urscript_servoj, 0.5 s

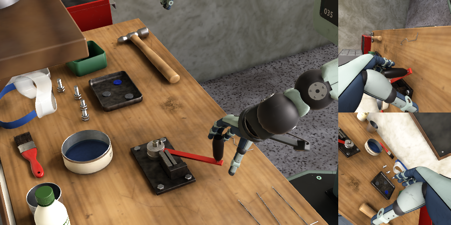R joints 151 27 61 106 68 -16 -13, 493 -126 1156, 0 0 -100, 100 0 0, 81, tips 13 -10 103, 18 89 104, 3 90 105, -11 90 102. L joints 125 42 33 82 10 -49 -135, 576 225 976, 42 -11 -90, 27 96 0, 81, tips 13 10 103, 18 -89 104, 3 -90 105, -11 -90 102. Torso joints 712. Camera 948 877 1650, -29 -74 -60, -91 40 -6
servoj([2.6390, 0.4676, 1.0731, 1.8571, 1.1821, -0.2728, -0.2210]) # right
rq_move(0) # right
set_thumb([0.013, -0.010, 0.103]) # right
set_index([0.018, 0.089, 0.104]) # right
set_middle([0.003, 0.090, 0.105]) # right
set_ring([-0.011, 0.090, 0.102]) # right
servoj([2.1855, 0.7275, 0.5781, 1.4286, 0.1680, -0.8498, -2.3562]) # left
rq_move(0) # left
set_thumb([0.013, 0.010, 0.103]) # left
set_index([0.018, -0.089, 0.104]) # left
set_middle([0.003, -0.090, 0.105]) # left
set_ring([-0.011, -0.090, 0.102]) # left
set_torso([0.712])

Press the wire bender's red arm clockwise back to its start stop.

servoj([2.6397, 0.4681, 1.0733, 1.8582, 1.1823, -0.2728, -0.2205]) # right
servoj([2.3302, 0.7110, 0.5842, 1.4591, 0.2183, -0.9115, -2.2793]) # left
